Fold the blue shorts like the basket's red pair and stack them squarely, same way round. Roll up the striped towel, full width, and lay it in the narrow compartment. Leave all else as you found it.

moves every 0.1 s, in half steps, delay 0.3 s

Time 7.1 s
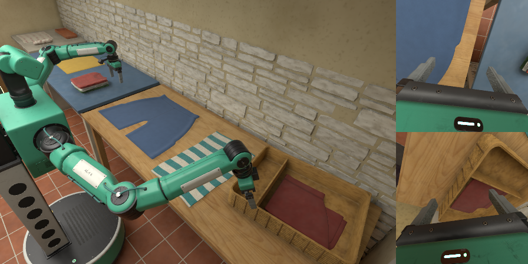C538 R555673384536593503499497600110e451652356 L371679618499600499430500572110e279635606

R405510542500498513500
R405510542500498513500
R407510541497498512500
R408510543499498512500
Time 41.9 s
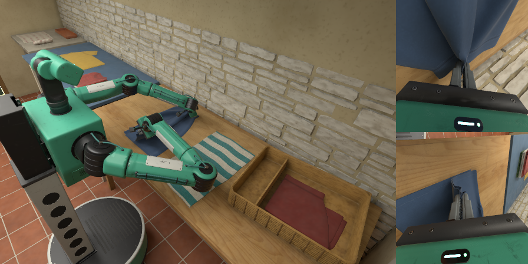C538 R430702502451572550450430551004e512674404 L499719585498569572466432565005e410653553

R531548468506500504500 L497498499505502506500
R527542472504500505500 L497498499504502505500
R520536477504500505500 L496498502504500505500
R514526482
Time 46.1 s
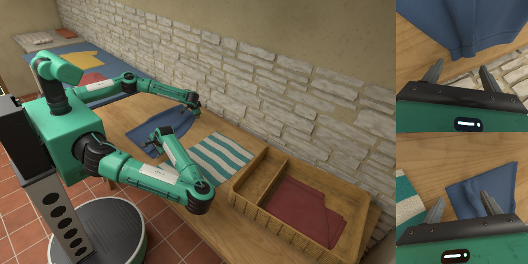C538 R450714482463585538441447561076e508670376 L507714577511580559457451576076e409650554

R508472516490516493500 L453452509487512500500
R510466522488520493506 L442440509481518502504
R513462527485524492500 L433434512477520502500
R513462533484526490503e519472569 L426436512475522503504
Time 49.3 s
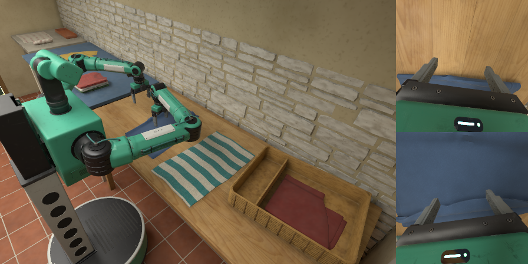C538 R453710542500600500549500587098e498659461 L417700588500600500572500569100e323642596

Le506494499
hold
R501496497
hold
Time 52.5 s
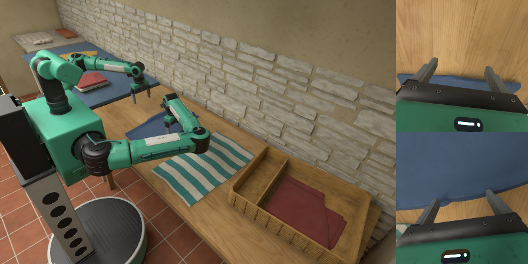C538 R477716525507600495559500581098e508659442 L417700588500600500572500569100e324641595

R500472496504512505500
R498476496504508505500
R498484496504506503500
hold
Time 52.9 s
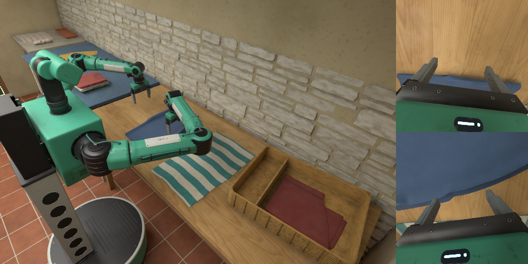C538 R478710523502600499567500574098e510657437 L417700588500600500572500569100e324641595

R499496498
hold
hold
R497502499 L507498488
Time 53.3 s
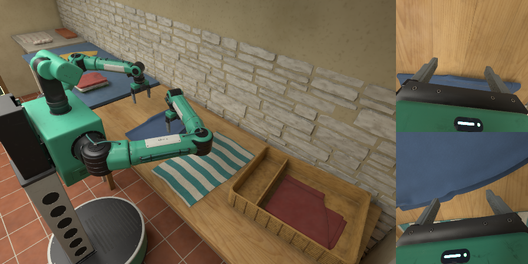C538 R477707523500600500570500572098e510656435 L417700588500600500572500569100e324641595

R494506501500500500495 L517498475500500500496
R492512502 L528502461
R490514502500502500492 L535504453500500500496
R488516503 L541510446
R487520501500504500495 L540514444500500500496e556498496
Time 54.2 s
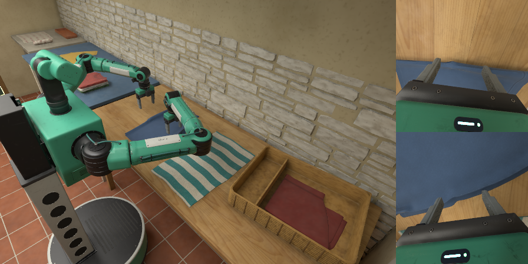C538 R474712524500600500571500570082e509658438 L428703574500600500572500569088e336641595

R497522499 L521532468
R497522499 L517534475
R497524499 L513538481
R497522499 L510542484499500498497e522520496
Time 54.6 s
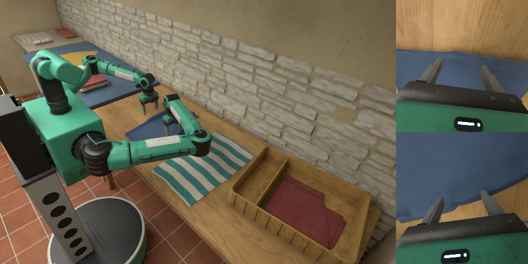C538 R473717525500600500572500569079e509660439 L434709566500600500572500569081e345643594

R499520498 L507544488e514516498
R499518498 L506546493
R499516498 L502540495
R499510498500500500497 L501528497
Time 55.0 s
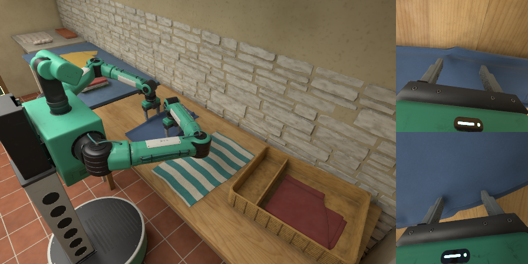C538 R473722525500600500572500569079e509663439 L437718562500600500572500569078e350647593

R499506498 L499514498
hold
hold
hold
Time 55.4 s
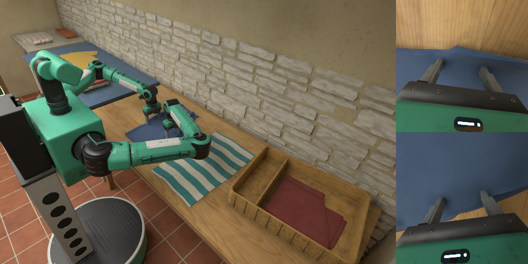C538 R473724525500600500572500569076e508665439 L438725561500600500572500569078e352651593

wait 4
R500504500500500500494 L499506498500500500492
hold
hold
hold
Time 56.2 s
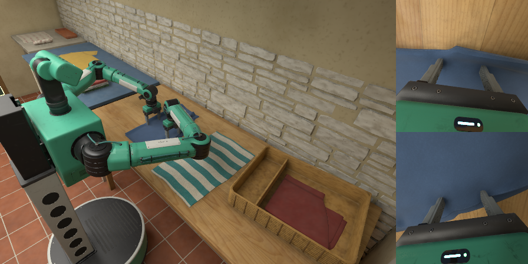C538 R473724525500600500572500569076e508665439 L438725561500600500572500569078e352651593

hold
hold
R499504498500500500492 L497506499502500499492
hold
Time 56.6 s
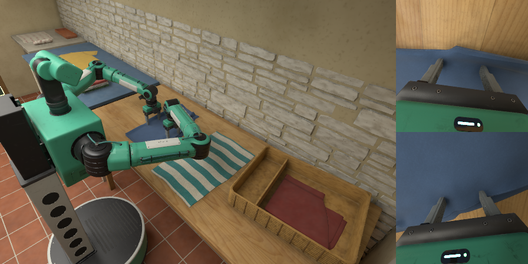C538 R473724525500600500572500569071e508665439 L438725561500600500572500569071e352651593

hold
hold
R499504498500500500493 L497506499501500502493
hold
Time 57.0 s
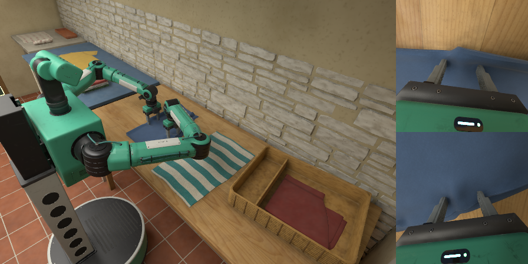C538 R473724525500600500572500569063e508665439 L438725561501600500572500570063e352651593

hold
hold
R499504498500500500492 L499506498500500500493
hold
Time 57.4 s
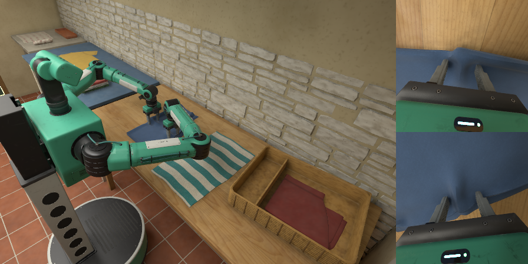C538 R473724525500600500572500569057e508665439 L438725561500600500572500570057e352651593

hold
hold
R499504498500500500493 L497506499500500500492
hold
hold
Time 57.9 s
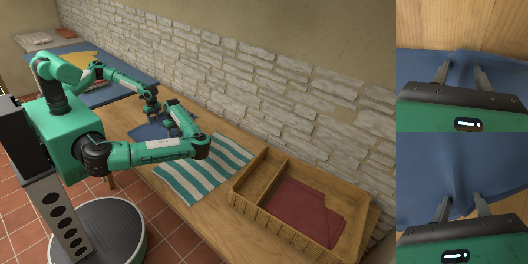C538 R473724525500600500572500569049e508665439 L438725561500600500572500570050e352651593

hold
R499504498499500498492 L497506499500500500493
hold
hold
hold
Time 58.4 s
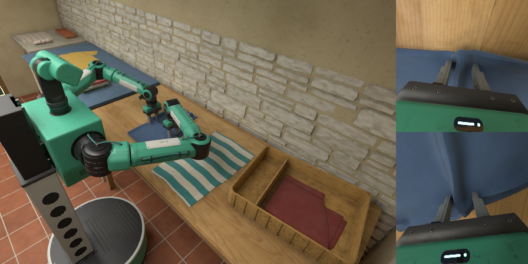C538 R473724525500600500572500569043e508665439 L438725561500600500572500570043e352651593

R499506498500500500493 L497506499500502500492
hold
hold
hold
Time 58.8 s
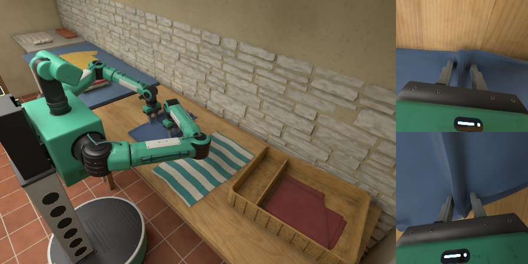C538 R473724525500600500572500569035e508665439 L438725561500600500572500570036e352651593

R501506497500500500492 L497506499500500500492
hold
R499506498500500500490 L497506499501500502490
R499506498500500500490 L497506499501500502490
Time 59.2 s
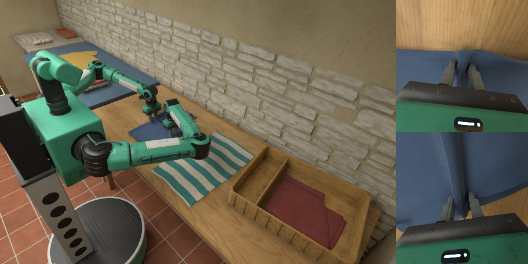C538 R473724525500600500572500569022e508665439 L438725561500600500572500569022e352651593

R501506497498500501493 L497506499500500500493
R501506497497500499493 L497506499500500500493
R499508498499500498494 L497506499501500502494
R498508496500500500494 L497506499501500502494
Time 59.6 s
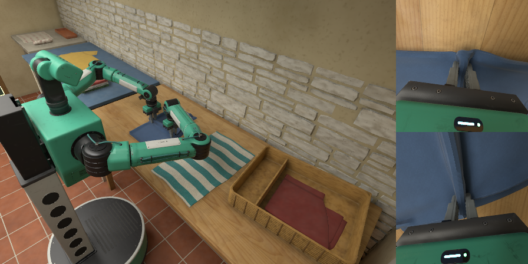C538 R473724525500600501572500570012e508665439 L438725561500600500572500569013e352651593

R500508496498500501494 L497506499500500500495
L497506499500500500495
hold
hold
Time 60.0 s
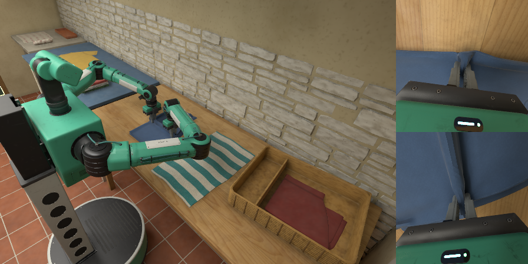C538 R473724525500600501572500570012e508665439 L438725561500600500572500569010e352651593

hold
R501500497 L498498501
R501490497 L498488501
R501476497 L497476499
R498464496 L498462496
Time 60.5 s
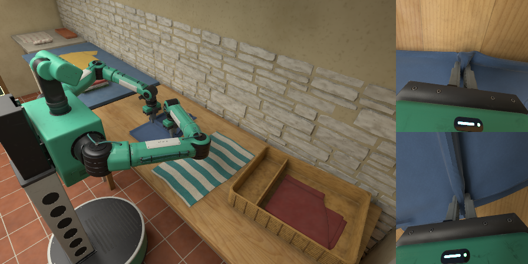C538 R473724525500600500572500570011e508665439 L438725561501600500572499569008e352651593

R498454496 L499452498
R498450496 L497448499
R499450498 L497450499e499474498
R499450498 L497450499e503474496
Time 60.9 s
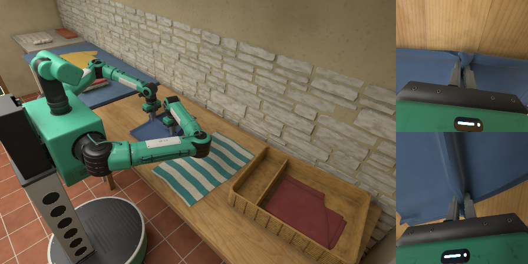C538 R473719525500600500572500570011e509663439 L438719561500600500572500569007e352649593

R499448498 L499450498e501478497
R499450498 L499450498e503480496
R499448498 L497448499e498474496
R499448498 L497448499
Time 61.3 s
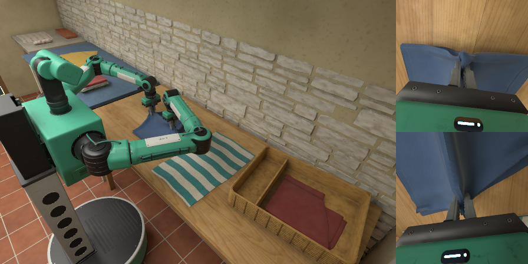C538 R473708525500600500572500570010e509658439 L438709561500600500572500569007e351643593

R498450496 L497450499
R499448498 L499450498
R499450498 L499450498
R498450496 L497448499
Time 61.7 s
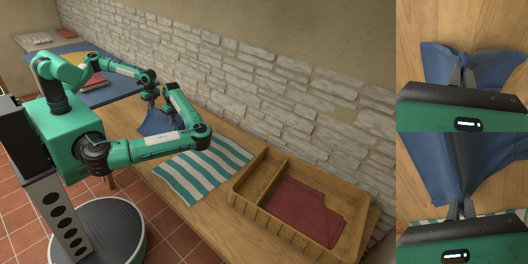C538 R473698525500600500572500570010e509653439 L438698561500600500572500569007e350638592

R498450496 L497448499
R499448498 L497450499
R499448498 L499450498
R499450498e495468503 L499448498e506476493
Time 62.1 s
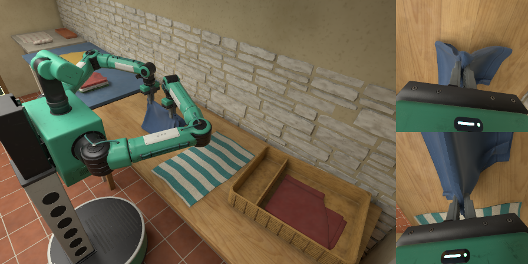C538 R473688525500600500572500570010e508647440 L438688561500600500572500569007e349634592

R498448496e493454499 L496450497e505472491
R498448496e492450497 L496448497
R499448498e491458500 L497448499
R499450498e492466502 L499448498
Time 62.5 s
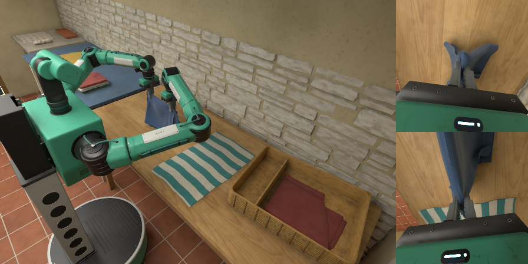C538 R473677525500600500572500570010e507642440 L438677561500600500572500569007e349630591

R499454498e491464500 L499456498
R499456498e489456496 L499458498
R498466496e490466498 L497466499
R498476496 L497474499
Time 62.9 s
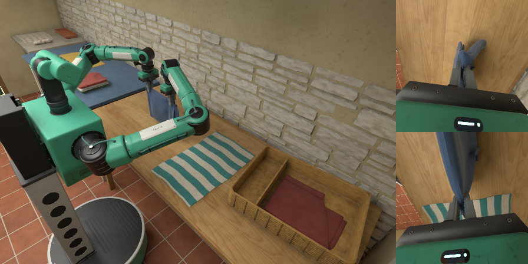C538 R473667525500600500572500570010e506632440 L438667561500600500572500569007e349624589

R499488498
L499494498
hold
hold
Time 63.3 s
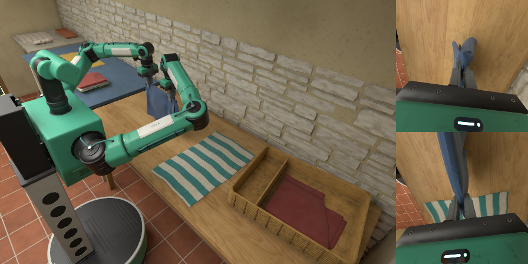C538 R473661525500600500572500570010e504625439 L438661561500600500572500569007e349621588

hold
hold
hold
hold
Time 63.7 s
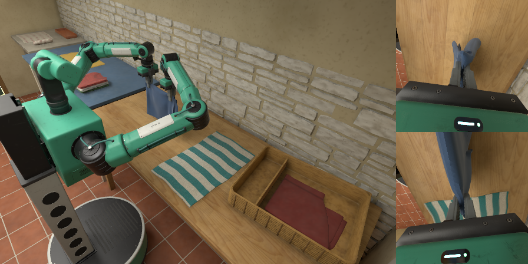C538 R473661525500600500572500570010e504625439 L438661561500600500572500569007e349621588

hold
hold
hold
hold
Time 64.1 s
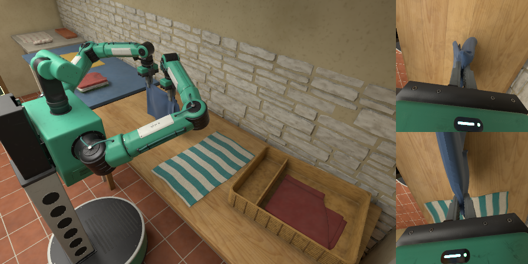C538 R473661525500600500572500570010e504625439 L438661561500600500572500569007e349621588

hold
hold
hold
hold
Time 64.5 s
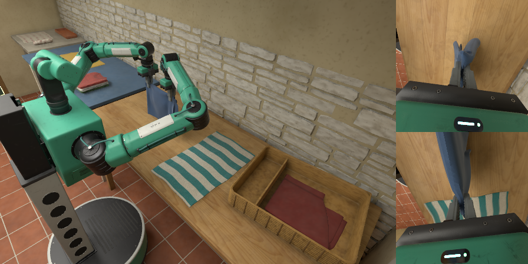C538 R473661525500600500572500570010e504625439 L438661561500600500572500569007e349621588

hold
hold
hold
hold
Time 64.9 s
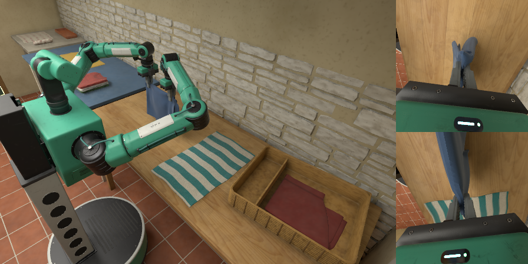C538 R473661525500600500572500570010e504625439 L438661561500600500572500569007e349621588

hold
hold
hold
hold
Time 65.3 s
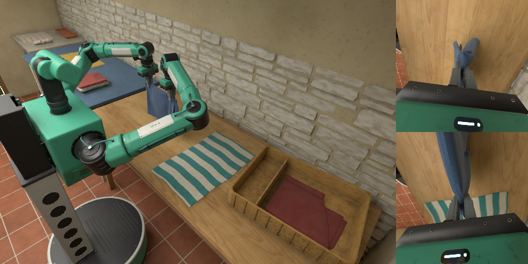C538 R473661525500600500572500570010e504625439 L438661561500600500572500569007e349621588

hold
hold
hold
hold
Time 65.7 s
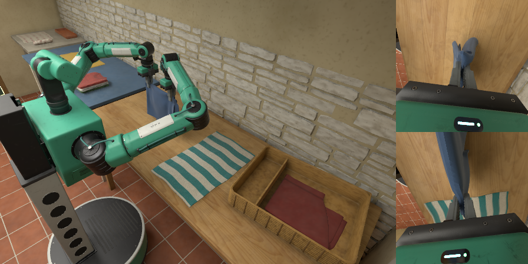C538 R473661525500600500572500570010e504625439 L438661561500600500572500569007e349621588

hold
hold
hold
hold
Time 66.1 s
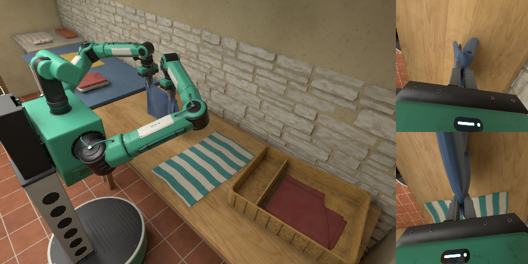C538 R473661525500600500572500570010e504625439 L438661561500600500572500569007e349621588

hold
hold
hold
hold
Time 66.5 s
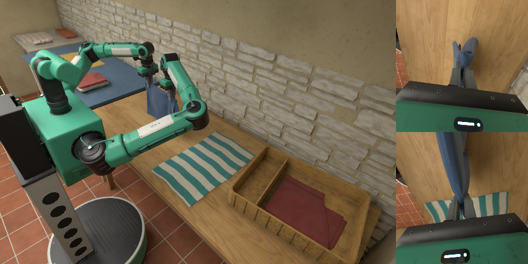C538 R473661525500600500572500570010e504625439 L438661561500600500572500569007e349621588

hold
hold
R499496498
R499486498e501492502 L497488499e504492500
R498472496e501476502 L497472499e504478500
